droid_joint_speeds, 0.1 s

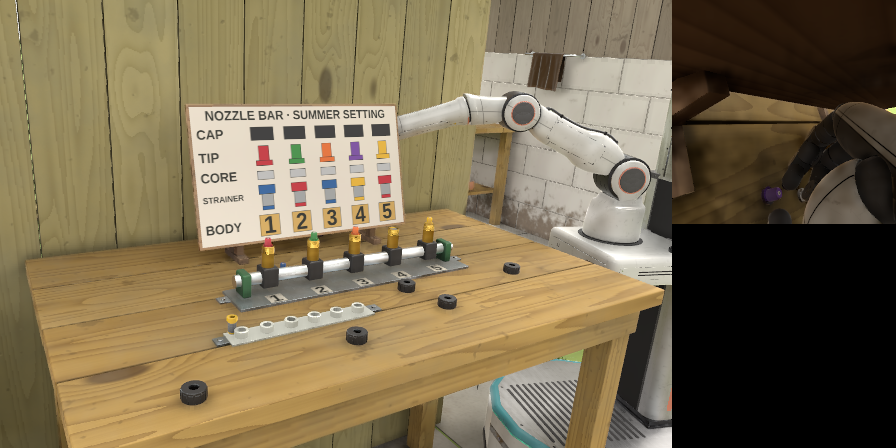R joints 11 56 51 31 53 -113, 913 -46 10, 35 -14 -93, 54 84 8, 11, tips 24 44 155, 25 89 156, 9 62 106, -14 57 94, -30 55 85. Torso joints 426. Base. Camera 1188 1381 467, -22 -93 -29, -98 21 5

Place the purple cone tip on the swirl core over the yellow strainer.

[0.00, 0.05, -0.10, -0.12, 0.14, 0.13, 0.92, 0.000, 0.000, 0.000, 0.000, 0.000, 0.000, 0.000, 0.000, 0.000, 0.000, 0.000, 0.000, 0.000, 0.000, 0.000, 0.000, 0.000, 0.000, 0.00]
